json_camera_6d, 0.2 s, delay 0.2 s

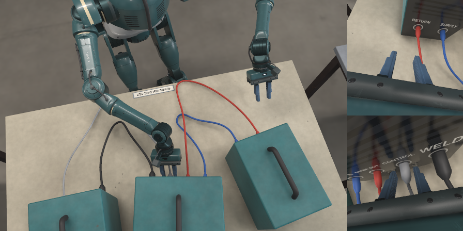R -16 243 1228, 13 86 49, -98 4 18, 35. L 367 -77 1258, 18 87 46, -97 24 -7, 36. Base. Camera 1323, -2 -36 -93
{"right": {"position": [-0.016, 0.243, 1.228], "rotation": [-0.133, 0.504, -0.853, -0.983, 0.044, 0.180], "gripper": 0.035}, "left": {"position": [0.367, -0.077, 1.258], "rotation": [0.170, 0.428, -0.887, -0.968, 0.240, -0.069], "gripper": 0.036}, "base": [0.000, 0.000, 0.000]}

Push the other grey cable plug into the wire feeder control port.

{"right": {"position": [-0.025, 0.178, 1.185], "rotation": [-0.134, 0.505, -0.853, -0.983, 0.044, 0.181], "gripper": 0.035}, "left": {"position": [0.367, -0.077, 1.258], "rotation": [0.169, 0.428, -0.888, -0.968, 0.240, -0.069], "gripper": 0.036}, "base": [0.000, 0.000, 0.000]}
